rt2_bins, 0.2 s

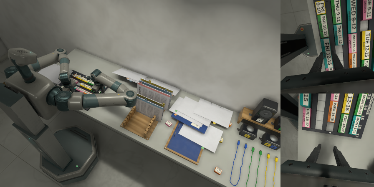R 396 -248 87, 0 0 -100, 100 1 0, 54. L 275 -27 54, 0 0 -100, 100 1 0, 35. Base. Camera -354 -1024 1387, 56 29 -77, 48 -88 2

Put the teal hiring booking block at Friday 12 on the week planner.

0 128 128 128 128 128 128 148 128 129 126 122 128 128 205 128 128 128
